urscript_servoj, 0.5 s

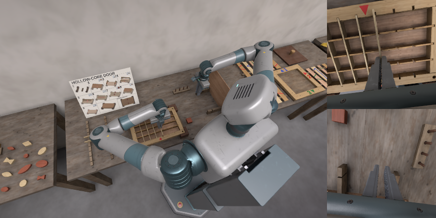R joints 90 59 -108 128 78 -76 -5, 463 -299 942, 0 0 -100, 97 -26 0, 14. L joints 65 30 -88 130 66 -95 83, 409 88 899, 0 0 -100, -26 -97 0, 3. Torso joints 787. Base. Camera 15 349 1904, 42 -31 -85, -57 -82 2
servoj([1.5714, 1.0341, -1.8879, 2.2255, 1.3699, -1.3183, -0.0930]) # right
rq_move(227) # right
servoj([1.1327, 0.5270, -1.5326, 2.2625, 1.1556, -1.6658, 1.4485]) # left
rq_move(249) # left
set_torso([0.787])
set_base([0.000, 0.000, 0.0000])

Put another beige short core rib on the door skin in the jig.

servoj([1.1079, 0.5302, -1.5505, 2.2450, 1.1185, -1.6478, 1.4332]) # left
rq_move(255) # left
set_base([0.000, 0.000, -0.0002])
